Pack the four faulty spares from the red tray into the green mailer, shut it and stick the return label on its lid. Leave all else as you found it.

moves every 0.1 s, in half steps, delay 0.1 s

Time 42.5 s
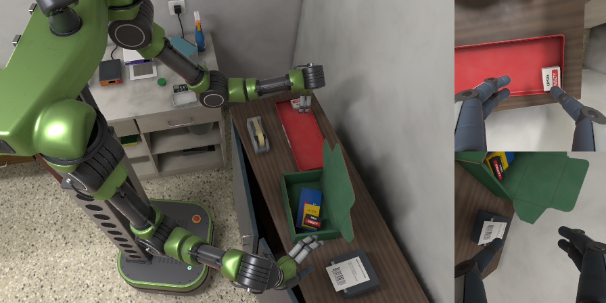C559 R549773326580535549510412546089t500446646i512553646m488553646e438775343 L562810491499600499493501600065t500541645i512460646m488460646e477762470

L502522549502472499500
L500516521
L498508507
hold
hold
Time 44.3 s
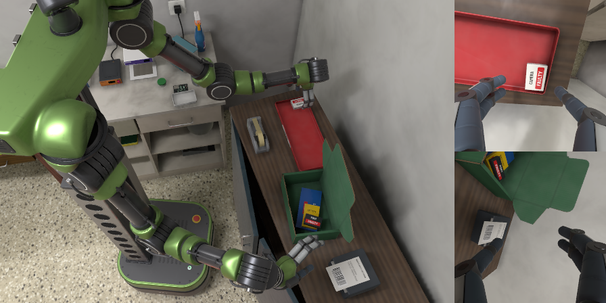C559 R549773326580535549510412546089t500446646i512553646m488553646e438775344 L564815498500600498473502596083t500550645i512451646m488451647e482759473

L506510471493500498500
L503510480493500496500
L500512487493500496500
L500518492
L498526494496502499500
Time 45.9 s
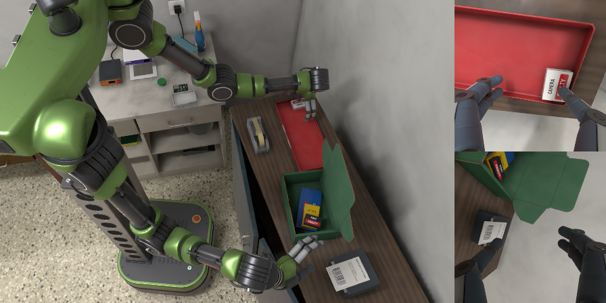C559 R549773326580535549510412546089t500446646i512553646m488553646e438775344 L566822490502600492473508596090t500555645i512448646m488448646e483758471

L503500476t500497501
L500494487
L495488504500500500500t500497500
L490486528507500502500t500497500
L485488546516500504500t500500499
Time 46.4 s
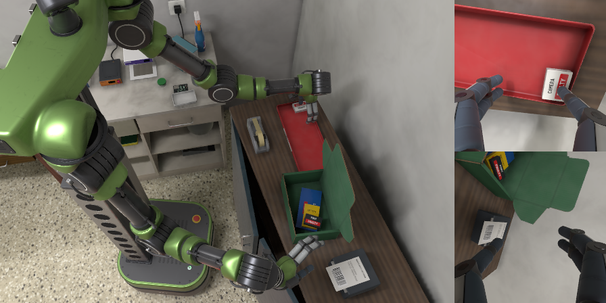C559 R549773326580535549510412546089t500446646i512553646m488553646e438775344 L567822487502600492474508596088t500553646i512448646m488448646e484757470

L484492551516500504500
L485496546
L488498531
L492498517
hold
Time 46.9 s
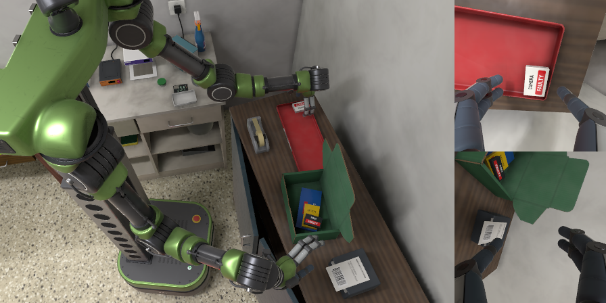C559 R549773326580535549510412546089t500446646i512553646m488553646e438775344 L565820495500600500474500596088t500553645i512448646m488448646e483758472

hold
hold
L501500481507502502500
L503502462514504504500
L505506448518504505500
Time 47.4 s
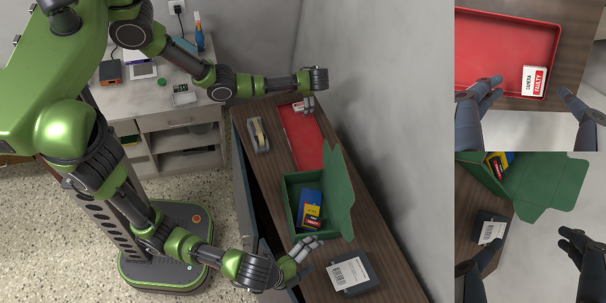C559 R549773326580535549510412546089t500446646i512553646m488553646e438775344 L564820495500600501474499597088t500553645i512448646m488448646e483758471

L505510448518506505500
L504514463513504502500
L502518479
L500518492
L499514496
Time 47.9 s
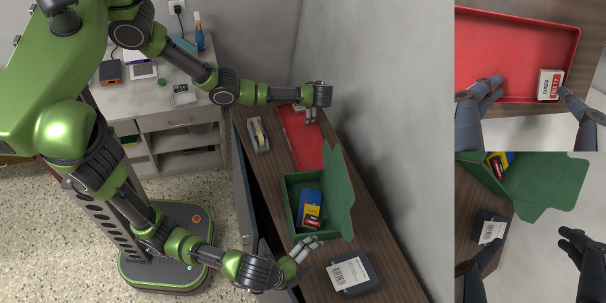C559 R549773326580535549510412546089t500446646i512553646m488553646e438775344 L566823487497599511477489597088t500553645i512448646m488448646e485756466

L498510499
hold
hold
hold
L498500499t500495500i500505500m500505500
L497502497502500501500t500487500i500512500m500512500
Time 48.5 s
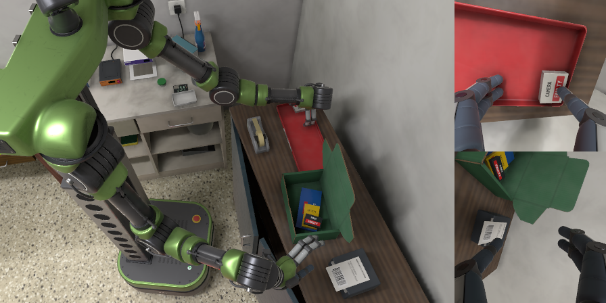C559 R549773326580535549510412546089t500446646i512553646m488553646e438775344 L566825487497599511477489597088t500553645i512448646m488448646e486755465

L499502496t500487500i500512500m500512500
L498504494502500501500t500487500i500512500m500512500
L498504494t500498500i500501500m500501500
L498504494502500499500t500492500i500505500m500504500
L498504494502500499500t500486499i500509499m500509499
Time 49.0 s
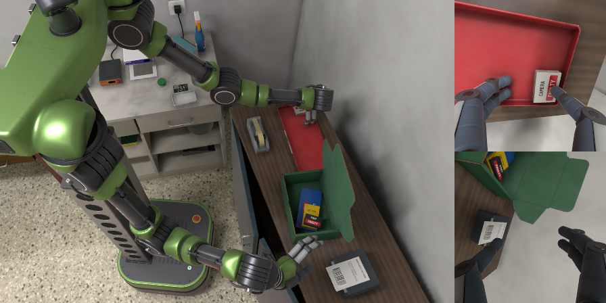C559 R549773326580535549510412546089t500446646i512553646m488553646e438775344 L566825486497599513477486596064t500542645i512462646m488462646e487754465

L498504494502500501500t500481497i500513498m500513498
L498504494t500482497i500512498m500512498
L498504494502500501500t500501501i500497501m500498501
L498504494t500507503m500494502
L498502494502500501500t500510503
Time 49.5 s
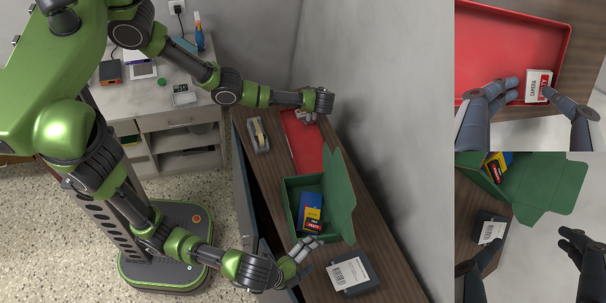C559 R549773326580535549510412546089t500446646i512553646m488553646e438775344 L566825485496599516477484596038t500527643i512473645m488473645e488753464

L497496497t500508502
L496488501i500499500
L494478514491498497500t500503501
L492472528481496493500t500499500
L489476541472496492500t500497499
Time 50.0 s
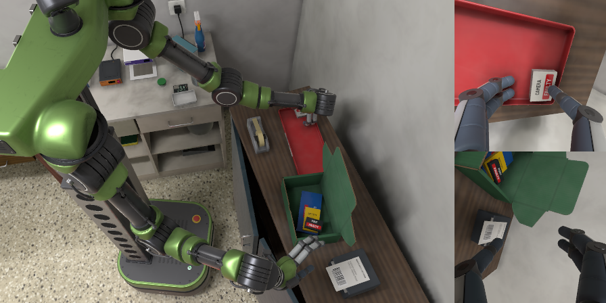C559 R549773326580535549510412546089t500446646i512553646m488553646e438775343 L567823484496599516477483596055t500538646i512466647m488467647e488754463

L489486547471496492500
L492494538
L496498522489498497500t500499500
hold
hold
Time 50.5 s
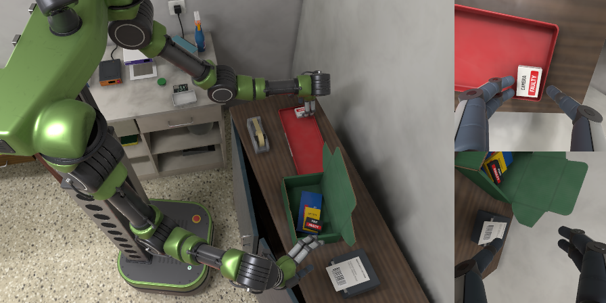C559 R549773326580535549510412546089t500446646i512553646m488553646e438775344 L565821491500600501474499597052t500535645i512466647m488467647e484757470

hold
hold
hold
hold
L496498501
hold
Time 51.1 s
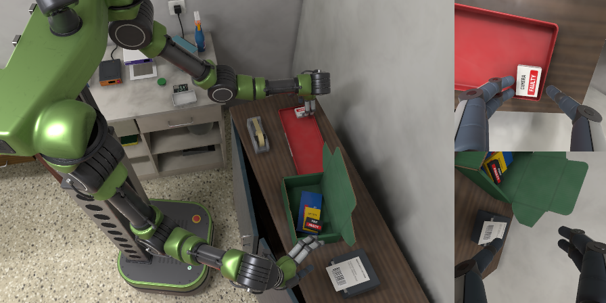C559 R549773326580535549510412546089t500446646i512553646m488553646e438775344 L565821492500600500474500596051t500535645i512466647m488467647e484757470

L496498501
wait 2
L488498495500516500500t500508500i500492500m500491500
L478498490502530499500t500517500i500483500m500483500
L471498486502544499500t500523500i500477500m500477500
L468498484504548499500
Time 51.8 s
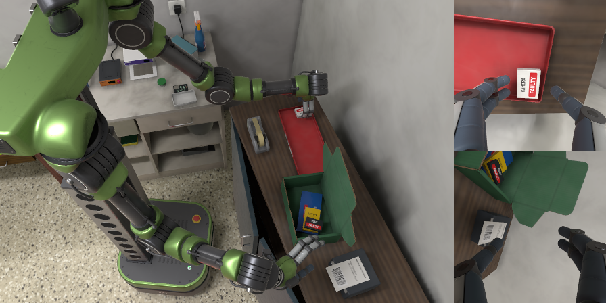C559 R549773326580535549510412546089t500446646i512553646m488553646e438775344 L564821491500600500483500599074t500546646i512456647m488456647e481759469

L468498484504550499500
L470498484503550497500
L473498485501550498500
L475498487501550498500
L478498490504550499500
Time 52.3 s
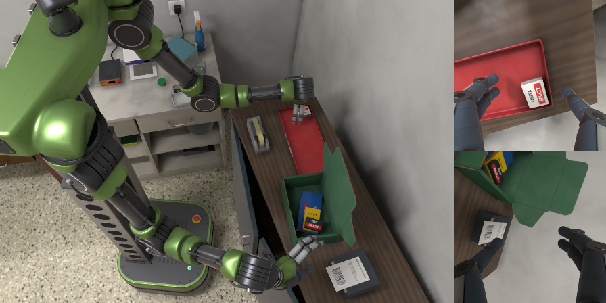C559 R549773326580535549510412546089t500446646i512553646m488553646e438775344 L558821488502600502517498598100t500559646i512442647m488443647e469768468

L478498490504550499500
L480498489504550499500
L481498491503550497500
L483498492501550498500
L484498494501548498500
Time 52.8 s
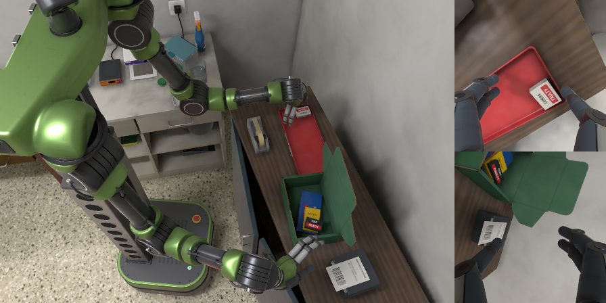C559 R549773326580535549510412546089t500446646i512553646m488553646e438775343 L555820485504600504550495587100t500559646i512442647m488443647e458772467

L488498495501548498500
L488498495504550499500
L491498497504550499500
L491498497503550497500
L493498498501550498500
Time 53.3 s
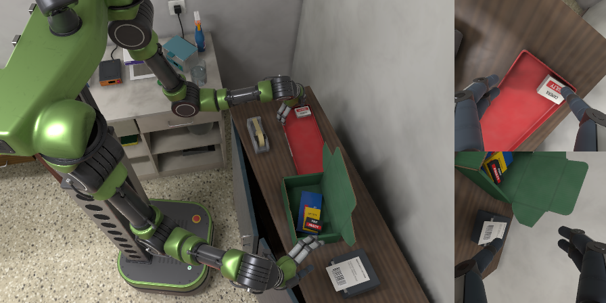C559 R549773326580535549510412546089t500446646i512553646m488553646e438775343 L553820484505600504576493564100t500559646i512442647m488443647e451775468

L496500499501546498500
L498510501502534499500
L499522502
L499526502
L500522500
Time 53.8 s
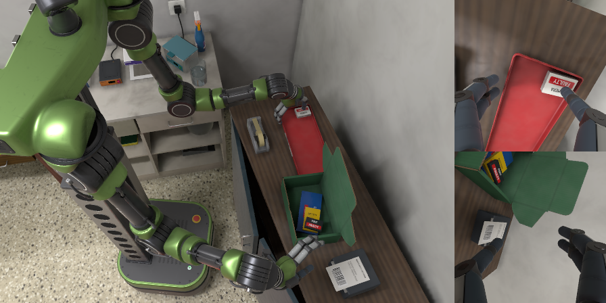C559 R549773326580535549510412546089t500446646i512553646m488553646e438775343 L552822484507600504590492544100t500559646i512442647m488443647e447776468

hold
L498506501
hold
hold
L496502499t500496500i500504500m500503500
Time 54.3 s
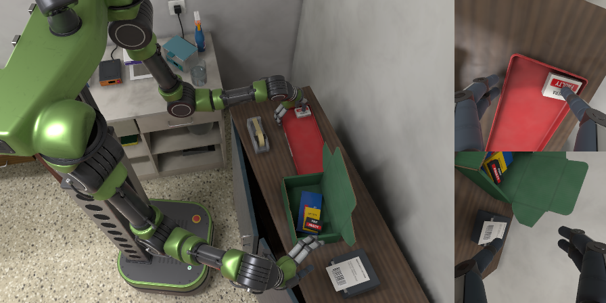C559 R549773326580535549510412546089t500446646i512553646m488553646e438775343 L552825484507600504590492543100t500559646i512442647m488443647e446776468

L493502498t500488500i500512500m500511500
L491502497t500488500i500512500
L489502497t500487500i500511500m500498500
L489502497t500498500i500499500m500501500
L489502497t500497501i500500501m500503500
L489502497t500489500i500507500m500512500
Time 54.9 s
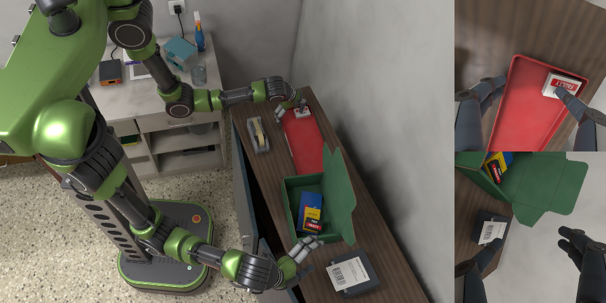C559 R549773326580535549510412546089t500446646i512553646m488553646e438775343 L551824484508600504590491543083t500550645i512454647m488446647e445777468

L488502495t500487500i500510500m500512500
L488502495t500487500m500510500
L489504497t500488499i500509499m500511499
L491504498t500500501i500498499m500504499
L492504500t500502500
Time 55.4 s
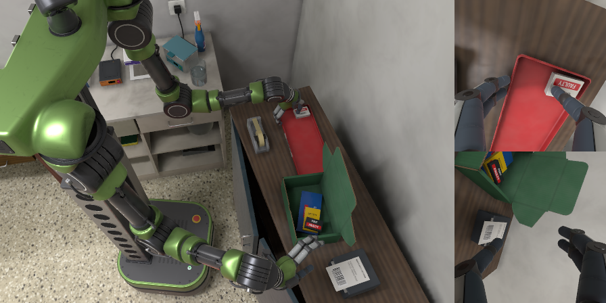C559 R549773326580535549510412546089t500446646i512553646m488553646e438775343 L550824483508600504590491543067t500542645i512461647m488455647e443777468

L492504509t500503501i500495500m500502500
L492504521t500503500i500498500
L490504536
L487504548m500499500
L486504552m500499500
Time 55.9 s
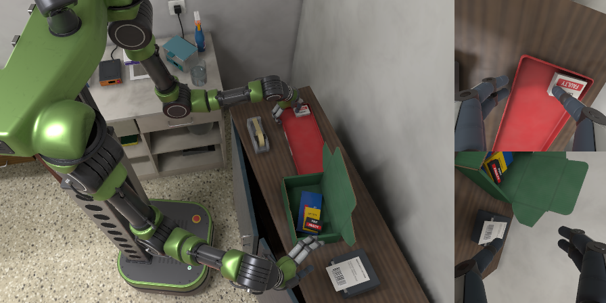C559 R549773326580535549510412546089t500446646i512553646m488553646e438775343 L549824485508600504590491543070t500545645i512457646m488458647e442777468

L486504550
L487504541t500499501
L490502528
L492494517t500498501
L497486509
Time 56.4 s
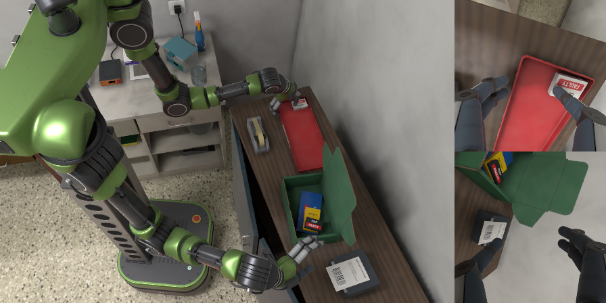C559 R549773326580535549510412546089t500446646i512553646m488553646e438775343 L547824493508600504590491543071t500546646i512457646m488457647e442777470

L515478514497500505500t500498500
L535474521496500507500
L557482531495500510500
L567490534493500512500
L554496528
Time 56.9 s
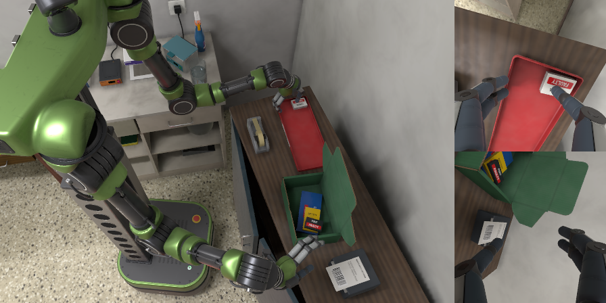C559 R549773326580535549510412546089t500446646i512553646m488553646e438775343 L551821497504600502590495543069t500543646i512457646m488457647e448776471

hold
hold
hold
hold
hold
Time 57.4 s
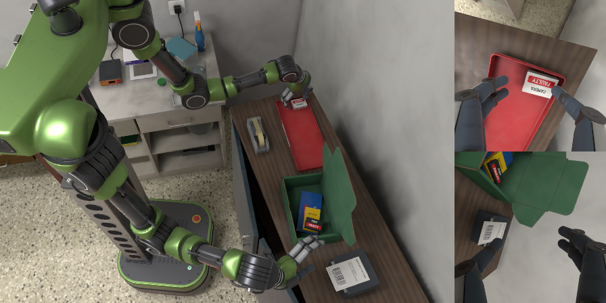C559 R549773326580535549510412546089t500446646i512553646m488553646e438775344 L558821500500600500590500543069t500543646i512457646m488457647e457772474

L500500500
hold
L498500499t500509499i500492500m500492500
L493500496t500517499i500483500m500483500
L488500495502502499500t500520500i500481500m500477500
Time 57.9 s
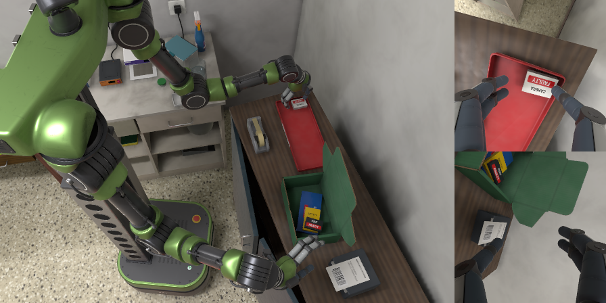C559 R549773326580535549510412546089t500446646i512553646m488553646e438775343 L558821500500600500590500543072t500545646i512456646m488456647e458772474

L486498494501502498500t500521500i500483500m500479500
L486498494501502498500t500513500i500487500
L488500495501502498500t500507500i500491500
L488500495501502498500t500502500
L490500495
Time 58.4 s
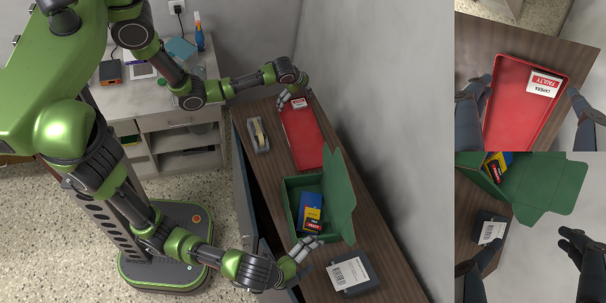C559 R549773326580535549510412546089t500446646i512553646m488553646e438775343 L556821499501600501591499542125t500571646i512430647m488429647e455773473

L490500495501502498500
L490500495
L491500497501502498500
L493500496501502498500
L493500498
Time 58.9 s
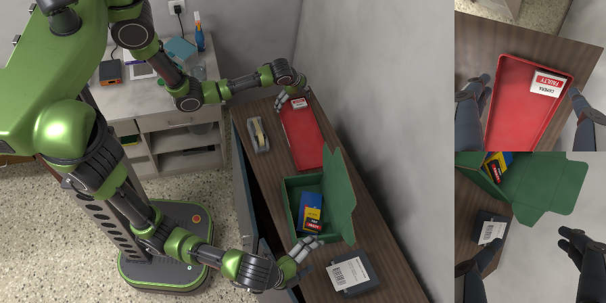C559 R549773326580535549510412546089t500446646i512553646m488553646e438775343 L555821498503600501591497541126t500572646i512429647m488429647e452774473

L493500498499504498500
hold
L496498499501502496500
L496498499501502496500
hold
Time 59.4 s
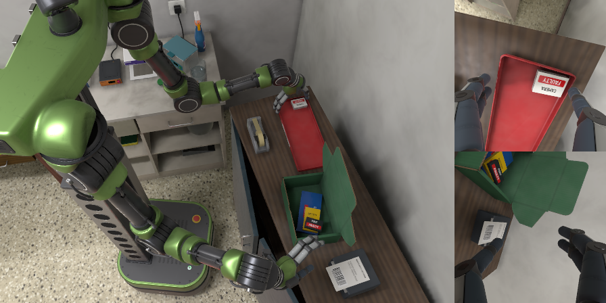C559 R549773326580535549510412546089t500446646i512553646m488553646e438775343 L554821497504600502592496539126t500572646i512429647m488429647e451775472

L496504499
L498512501
L498518501
L500518500
L498514501
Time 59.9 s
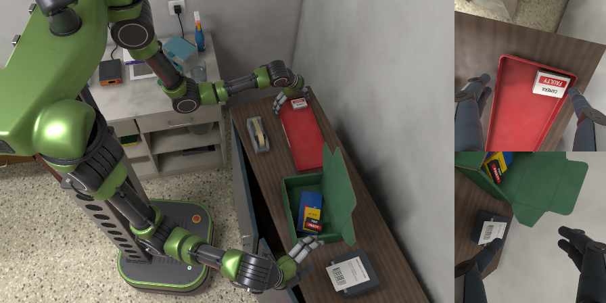C559 R549773326580535549510412546089t500446646i512553646m488553646e438775343 L554823497506600502592494539126t500572646i512429647m488429647e450775472

hold
hold
hold
L496502499
L496504499
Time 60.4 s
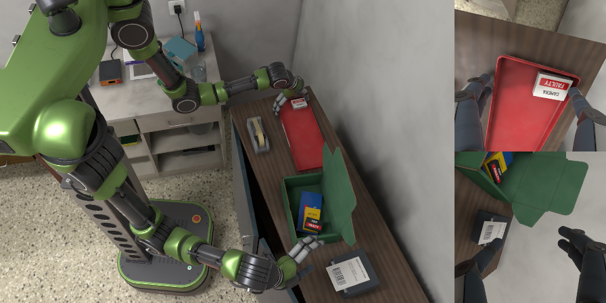C559 R549773326580535549510412546089t500446646i512553646m488553646e438775343 L554825497506600502592494539126t500572646i512429647m488429647e449775472

L496504499
Lt500499500
hold
hold
L496502499i500508500m500508500
L493502498i500512500m500511500
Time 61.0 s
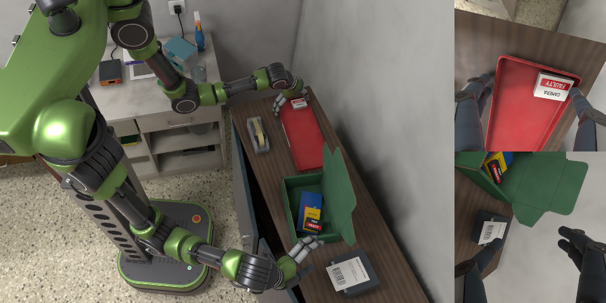C559 R549773326580535549510412546089t500446646i512553646m488553646e438775343 L553825497506600502592493539126t500573645i512429647m488429647e449775472

L491502497t500499501i500511500m500511500
L489500497t500493502i500498500m500499500
L489500497t500489503i500497501m500498501
L489500497t500488503i500500501m500500501
L489502497t500491502m500505501
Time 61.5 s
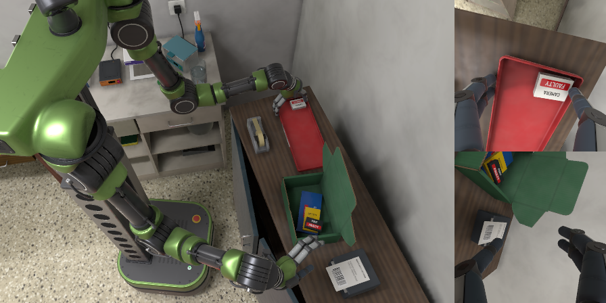C559 R549773326580535549510412546089t500446646i512553646m488553646e438775343 L552825497506600502592493539119t500571645i512436647m488434647e448776471

L489502497
L489502497
L491502497
hold
hold
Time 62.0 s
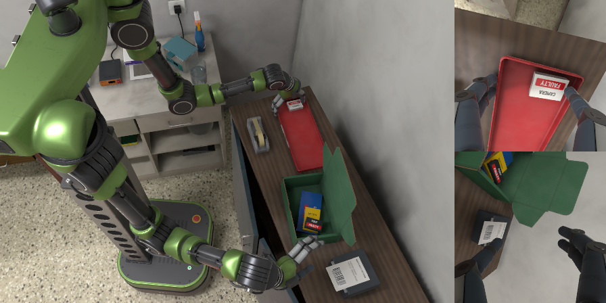C559 R549773326580535549510412546089t500446646i512553646m488553646e438775343 L551825496506600502592493539111t500566646i512439648m488437647e446776471

L498498501500500500500
hold
Lt500496501i500501500
hold
Lm500503501
hold
Lm500503500
Lm500503500
L498502501
Lt500497500
L496504501499502502500i500501500
Lm500504501
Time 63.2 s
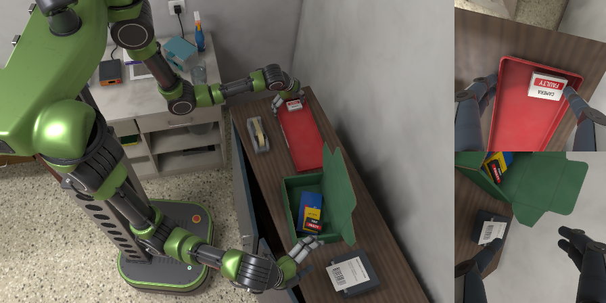C559 R549773326580535549510412546089t500446646i512553646m488553646e438775343 L551825496507600503592493539108t500564647i512440648m488437647e446776471

Lt500497501i500501500
Lt500496501i500501500
hold
L498502501
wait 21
L496494499499500504500
L496486499498498509500
L496478499497498511500
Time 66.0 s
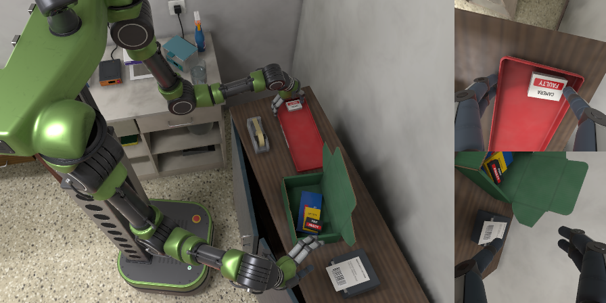C559 R549773326580535549510412546089t500446646i512553646m488553646e438775343 L550825496506600502592494538107t500563646i512441648m488438648e446776471

L500474500495498510500i500501500m500503500
L505478503496498507500t500497500i500502500m500503500
L512486505t500496500i500503500m500503500
L517492508t500502499i500499499m500499499
L519496507t500495499i500507499m500507499
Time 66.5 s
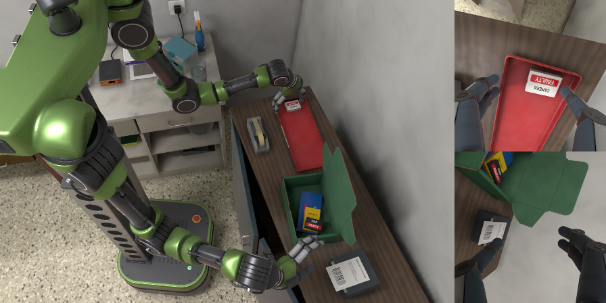C559 R549773326580535549510412546089t500446646i512553646m488553646e438775343 L551821496500600500592500540098t500558647i512443648m488443648e450775472

L519498509t500493499i500508499m500508499
L521500508t500491499i500510499m500510499
L517502508t500497499i500504499m500504499
L514504506t500496500i500503500m500504500
L507510504t500496500i500504500m500504500
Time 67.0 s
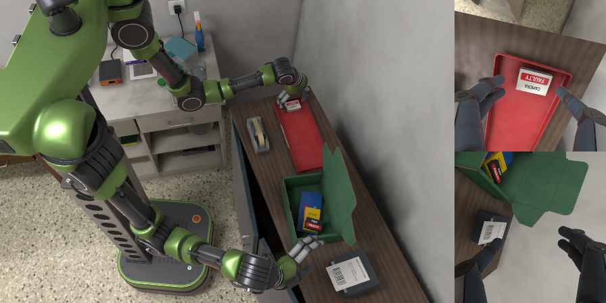C559 R549773326580535549510412546089t500446646i512553646m488553646e438775343 L555821497499600500592501540081t500550646i512452646m488452646e455774473

L502520501t500489500i500509500m500509500
L498526501t500498500i500502500m500502500
L498526501i500498500m500498500
L498518501t500504500
hold
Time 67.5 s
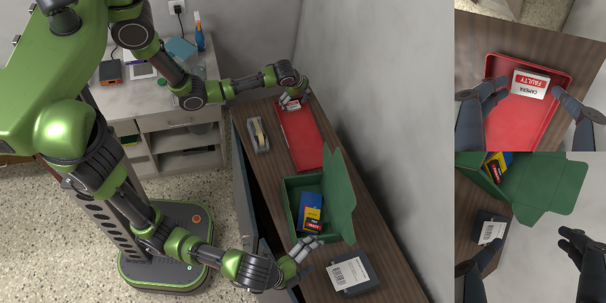C559 R549773326580535549510412546089t500446646i512553646m488553646e438775343 L556825498500600500592500540071t500545646i512457646m488457646e455773473

hold
hold
hold
Lt500496500i500505500m500505500
hold
Lt500495500i500505500m500505500
